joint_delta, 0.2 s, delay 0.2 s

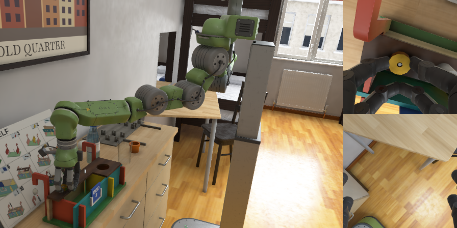R joints 91 -6 94 20 56 -110 84, 161 -721 225, 34 -28 -90, -71 -71 -5, 126, tips 18 -74 147, 18 74 147, -18 74 147, -18 -74 147. L joints 52 34 42 16 37 -114 90, 432 648 111, -1 0 -100, 26 -97 0, 18, tips 19 17 145, 18 -18 146, -18 -4 145, -18 4 144. Torso joints 749. Base. Camera -92 1393 686, 24 -92 -32, -96 -28 9

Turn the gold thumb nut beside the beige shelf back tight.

R499499501501499500501500t500500500i500500500m500500500r500500500 L505514473513505500368485t499462474i500552458m500548454r500453455 B500500500
